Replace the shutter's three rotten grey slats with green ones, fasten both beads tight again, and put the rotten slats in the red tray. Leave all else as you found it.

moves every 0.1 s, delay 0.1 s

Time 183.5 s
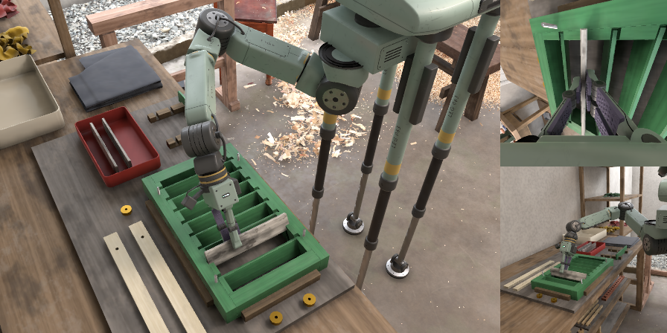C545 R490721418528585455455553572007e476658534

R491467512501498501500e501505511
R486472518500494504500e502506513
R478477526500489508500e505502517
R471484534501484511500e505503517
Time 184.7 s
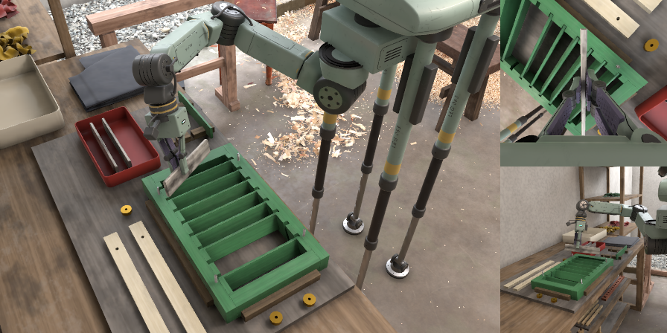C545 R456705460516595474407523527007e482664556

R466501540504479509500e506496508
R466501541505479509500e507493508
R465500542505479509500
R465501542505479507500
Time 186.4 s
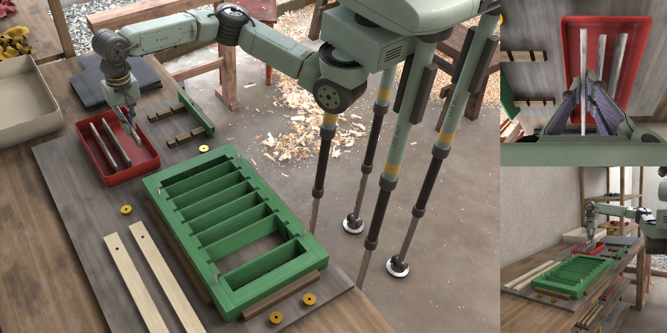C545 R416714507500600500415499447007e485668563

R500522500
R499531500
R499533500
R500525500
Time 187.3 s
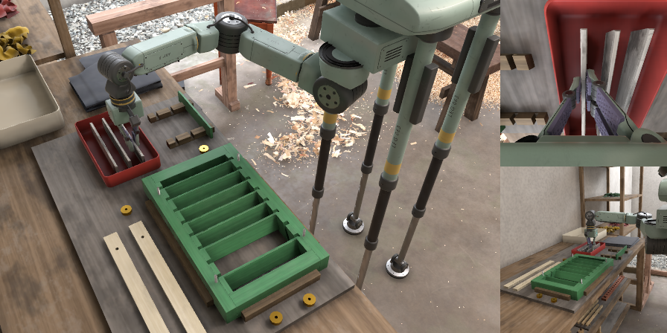C545 R416729507500600500415499447007e485676565

R500502500500500500515
hold
hold
hold
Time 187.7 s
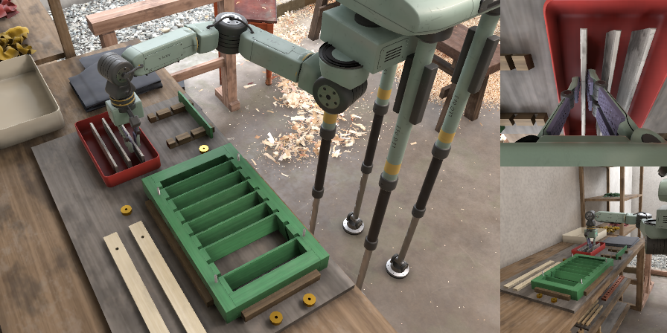C545 R416730507500600500415500447016e485676565

hold
hold
hold
hold
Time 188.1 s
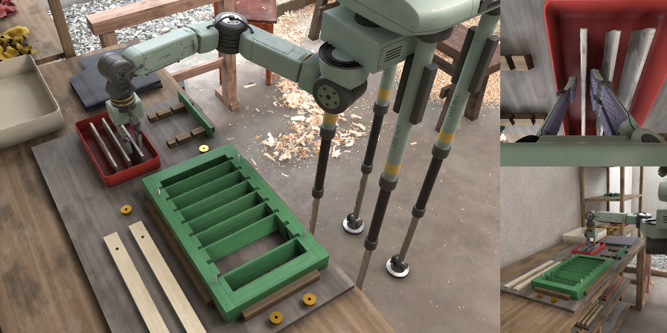C545 R416730507500600500415500447023e485676565

R500488500
R501478501
R509474505
R518477512
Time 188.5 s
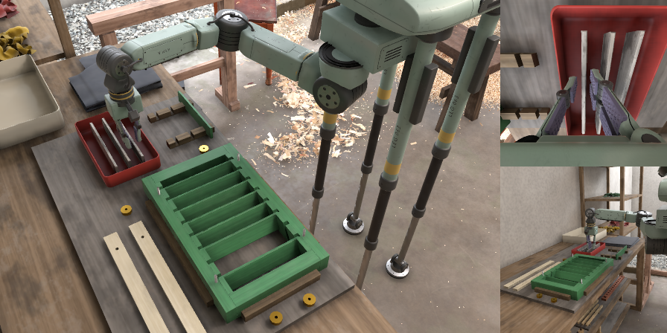C545 R416725507500600500415499447023e485674565

R530483520
R540490526
R545496530
R545499530
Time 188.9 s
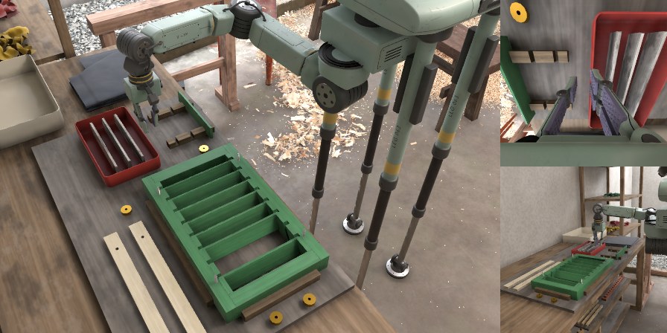C545 R428717515499600500415499447023e495670576

R546500530
R545501529
R544503529
R540505526
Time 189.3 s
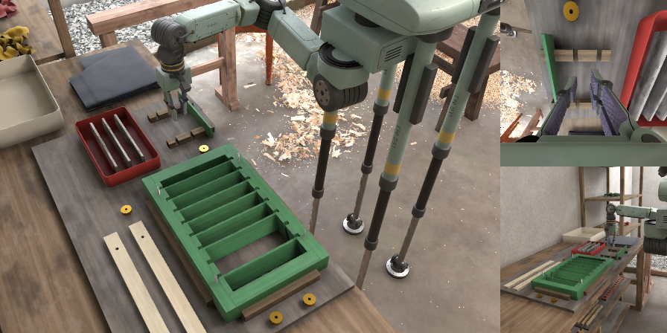C545 R449717529499600500415499447023e512670590

R530507520
R518508512
R509506506
hold
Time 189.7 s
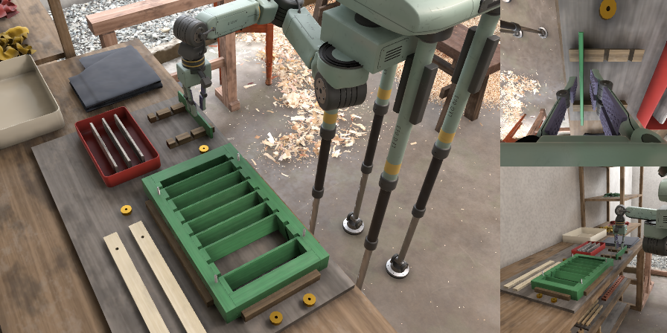C545 R461720537499600500415499447023e526673598

hold
hold
hold
R500509500
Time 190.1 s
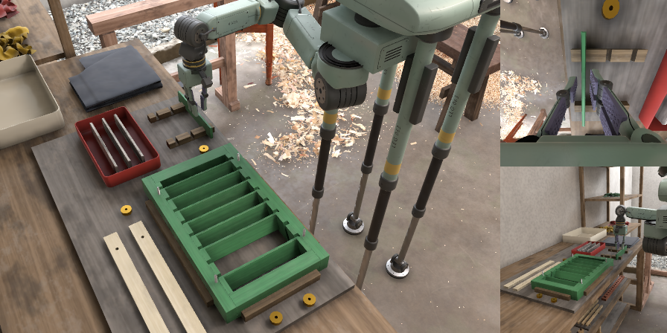C545 R461720537500600500415499447023e527673598

R500519500501500499500
R500521500
R500518499
R500510500
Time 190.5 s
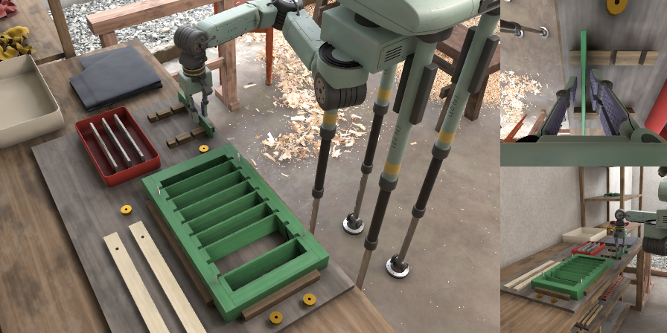C545 R461727537501600501415501447023e526676598

R500504500
hold
R500500500500499500478
hold
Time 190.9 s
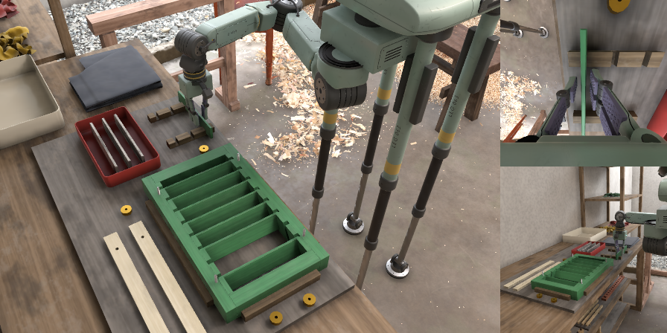C545 R461729537501600501415501447023e526677598

R500500500500500500500
hold
hold
hold
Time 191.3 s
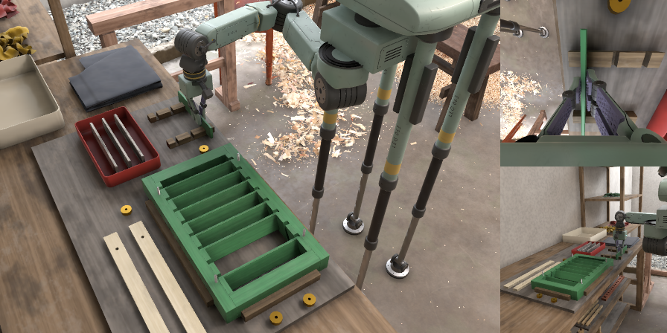C545 R461729537501600501415501447008e526677598

hold
hold
R500488500
R500476499
